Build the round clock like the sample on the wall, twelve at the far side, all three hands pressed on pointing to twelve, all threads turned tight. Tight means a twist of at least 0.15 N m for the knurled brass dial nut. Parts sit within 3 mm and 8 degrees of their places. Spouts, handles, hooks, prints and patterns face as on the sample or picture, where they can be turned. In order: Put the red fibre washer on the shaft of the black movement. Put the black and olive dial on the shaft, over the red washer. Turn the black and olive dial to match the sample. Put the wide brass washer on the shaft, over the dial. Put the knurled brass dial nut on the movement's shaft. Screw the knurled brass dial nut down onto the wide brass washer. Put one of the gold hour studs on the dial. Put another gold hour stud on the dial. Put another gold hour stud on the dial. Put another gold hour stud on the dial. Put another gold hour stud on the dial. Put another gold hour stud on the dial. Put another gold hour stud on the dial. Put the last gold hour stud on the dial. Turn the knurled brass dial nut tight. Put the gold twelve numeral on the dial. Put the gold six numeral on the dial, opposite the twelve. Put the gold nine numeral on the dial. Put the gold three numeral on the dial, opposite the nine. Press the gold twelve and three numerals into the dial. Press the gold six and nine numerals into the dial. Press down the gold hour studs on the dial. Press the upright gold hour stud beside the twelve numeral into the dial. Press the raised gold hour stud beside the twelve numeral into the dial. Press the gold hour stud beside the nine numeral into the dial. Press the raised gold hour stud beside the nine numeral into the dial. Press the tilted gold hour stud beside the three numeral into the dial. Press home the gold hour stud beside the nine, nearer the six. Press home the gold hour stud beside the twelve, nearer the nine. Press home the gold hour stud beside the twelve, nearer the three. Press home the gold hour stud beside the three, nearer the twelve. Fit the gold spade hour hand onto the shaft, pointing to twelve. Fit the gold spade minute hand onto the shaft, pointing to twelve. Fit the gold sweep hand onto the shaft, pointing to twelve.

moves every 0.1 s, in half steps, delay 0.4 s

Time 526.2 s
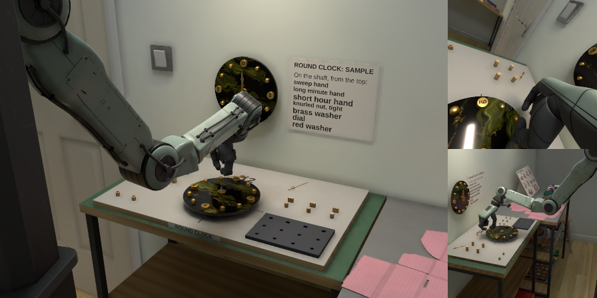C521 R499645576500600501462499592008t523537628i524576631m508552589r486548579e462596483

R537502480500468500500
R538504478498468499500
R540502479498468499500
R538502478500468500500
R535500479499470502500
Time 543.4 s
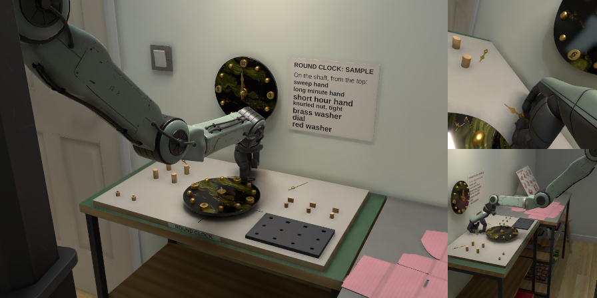C521 R515658594500600504506496600007t522538629i523576631m508553590r486549579e468586493

Rt500503500i500495500
Rt500504500i500495500
Rt500499500i499500500
Rt500502499i500498499m500500499
Rt501503498i501497498m500500496r500500497
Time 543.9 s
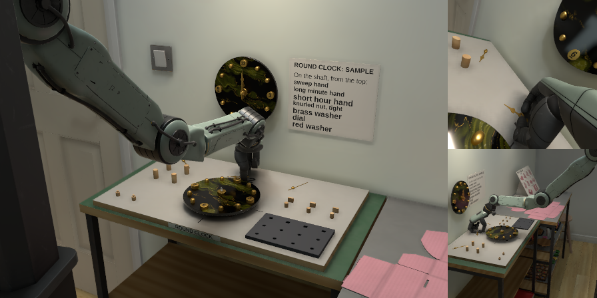C521 R515658594500600503506497600002t522540629i525569631m508553590r486549579e468586493

hold
R498502499t501504499i501496499m500500496r500500496
R498496499m500500496r500500497
R498488499m500500496r500500497
R500482500t500504498i500496498m500500496r500500497
R500478500t500505498i500495498m500500496r500501497
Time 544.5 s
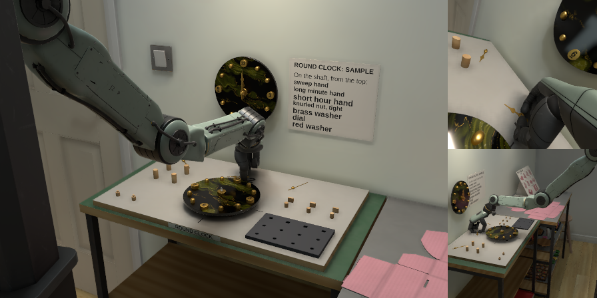C521 R515659594500600503506497600001t522540628i525568630m508553586r486549577e468586493

R500478500
R500486500m500500497r500501497
hold
Rt501504499i501497498m500501498r500501498
R500498500t500503499m500501501r500501500
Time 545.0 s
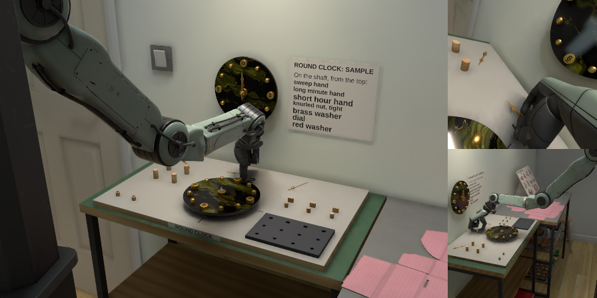C521 R515654594500600503506496600000t522541629i525567631m508553580r486549572e467587493

Rm500500503r500500502
R500498500m500499504r500499503
R500488500500508500500
R498474499500516500500
R495466493500526500500
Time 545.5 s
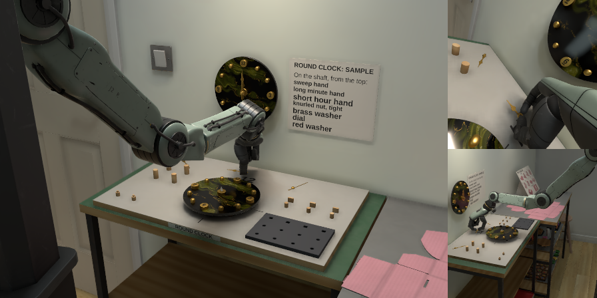C521 R515653594500600503506497600000t522541629i525566631m508554578r486551569e467587492

R493460484500532500500
R488472472500536500500
R487486467500538500500t500504498
R485496466498538499500i500496498m500501499r500501499
R485500466498536499500t500505498m500501498r500501498
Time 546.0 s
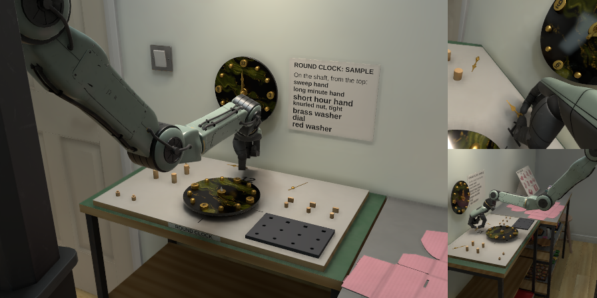C521 R515647593500600504521496598000t522541629i525566631m508552581r486550572e462592489

R484502465500536500500i501495497m500501497r500501497
R485502463500538500500m500500497r500501497
R485500463498538499500m500500497
R486500464497536501500
R485502466497536501500
